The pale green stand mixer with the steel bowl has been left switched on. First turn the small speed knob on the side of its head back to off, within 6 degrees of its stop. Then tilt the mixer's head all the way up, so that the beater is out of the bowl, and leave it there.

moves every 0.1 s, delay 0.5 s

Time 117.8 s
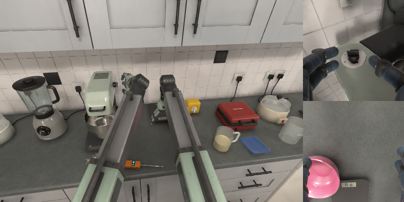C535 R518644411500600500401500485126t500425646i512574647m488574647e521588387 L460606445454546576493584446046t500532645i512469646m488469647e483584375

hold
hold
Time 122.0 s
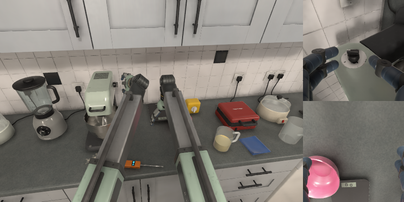C535 R518644411500600500401500485126t500425646i512574647m488574647e521588387 L459607446454545576493584446046t500532645i512469646m488469647e483584375

L483509518
L489506511
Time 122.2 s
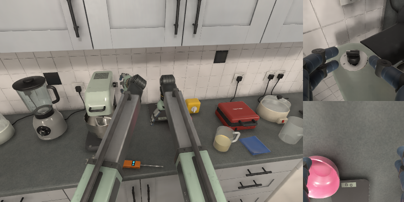C535 R518644411500600500401500485126t500425646i512574647m488574647e521588387 L455608449454545577493584446046t500532645i512469646m488469647e480586377

R500499499
hold
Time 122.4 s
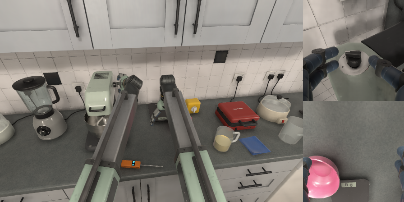C535 R518644411500600500401500485126t500425646i512574647m488574647e521588387 L451611453454545577493584447046t500532645i512469646m488469647e476588381

hold
L500499500
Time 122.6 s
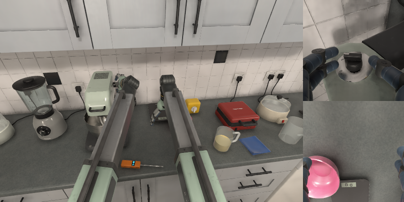C535 R518644411500600500401500485126t500425646i512574647m488574647e521588387 L447613457454545577493584447046t500532645i512469646m488469646e473590384

hold
hold
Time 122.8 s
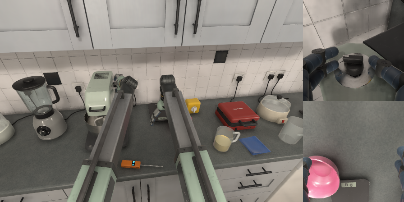C535 R518644411500600500401500485126t500425646i512574647m488574647e521588387 L445614458454544577493585447046t500532645i512469646m488469646e471591387

hold
hold
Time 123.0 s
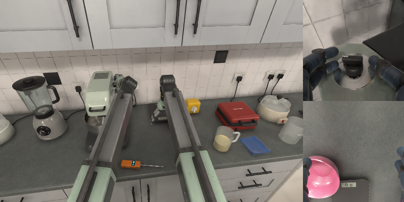C535 R518644411500600500401500485126t500425646i512574647m488574647e521589387 L445614459454544577493585447046t500532645i512469646m488469646e471591387

hold
Lt500498500i500502500m500502500
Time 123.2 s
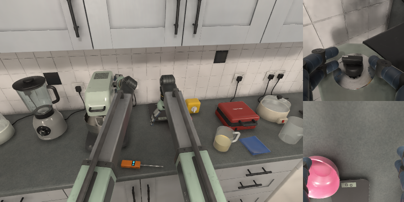C535 R518644411500600500401500485126t500425646i512574647m488574647e521589387 L445614459454544577493585447046t500532645i512469646m488469647e471591387

Lt500488500i500512500m500512500
hold
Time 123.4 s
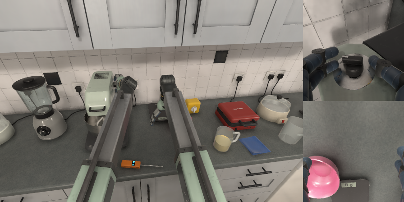C535 R518644411500600500401500485126t500425646i512574647m488574647e521589387 L445614459454544577493585447046t500532645i512469646m488469647e471591387

Lt500488500i500512500m500512500
Lt500497499i500502499m500502499
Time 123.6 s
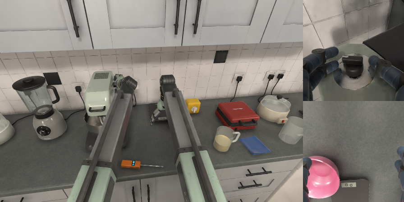C535 R518644411500600500401500485126t500425646i512574647m488574647e521589387 L445614459454544577493585447046t500532645i512469646m488469646e471591387

Lt500495498i500504498m500503498
Lt500492496i500506497m500506497
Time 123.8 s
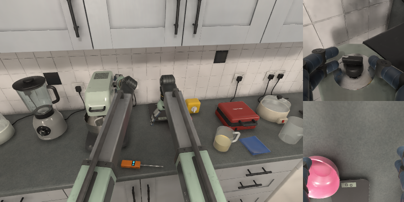C535 R518644411500600500401500485126t500425646i512574647m488574647e521589387 L445614459454544577493585447043t500531645i512470647m488470647e471591387

Li500507498
Lt500491497i500508498m500508498
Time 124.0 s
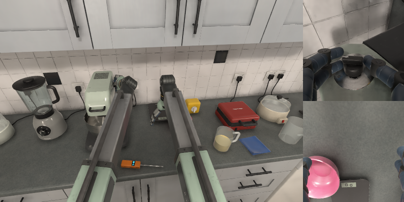C535 R518644411500600500401500485126t500425646i512574647m488574647e521589387 L445614459454544577493585447027t500522646i512478647m488478647e471591387

hold
hold
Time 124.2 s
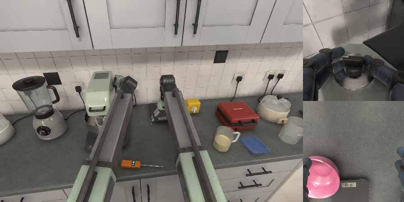C535 R518644411500600500401500485126t500425646i512574647m488574647e521589387 L445614459454544577493585447026t500522646i512478647m488479647e471591387

L500498498503500501500t500491497i500508498
L500499498507500501500
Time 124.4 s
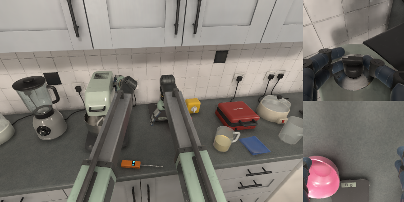C535 R518644411500600500401500485126t500425646i512574647m488574647e521589387 L445614459454544577493585447025t500521645i512479646m488479646e471591387

L500500498513500502500
L500500498518500502500
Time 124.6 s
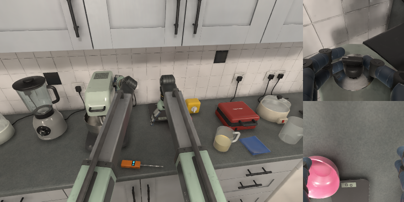C535 R518644411500600500401500485126t500425646i512574647m488574647e521589387 L445614459454544577493585447024t500521645i512479646m488479646e471592387

L500500498521500503500
L500501498522500503500
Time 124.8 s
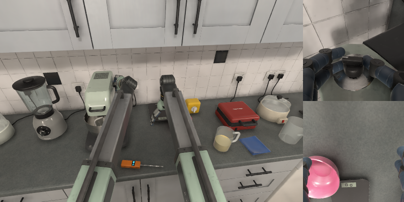C535 R518644411500600500401500485126t500425646i512574647m488574647e521589387 L445614459454544577493585447024t500521645i512479646m488479646e471591387

L500501498523500503500
L500501498523500503500
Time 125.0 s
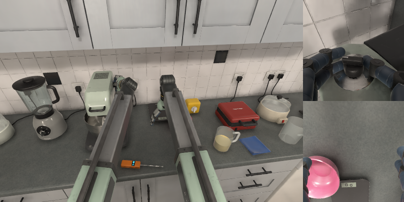C535 R518644411500600500401500485126t500425646i512574647m488574647e521589387 L445614459454541579492587451024t500521645i512479646m488479646e471593386

L500501498523500503500
L500501498523500503500
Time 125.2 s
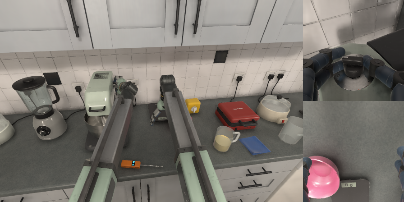C535 R518644411500600500401500485126t500425646i512574647m488574647e521589387 L445614459453532582491591459024t500521645i512479646m488480646e471597384

L500501499523501503500
L500502499523501503500
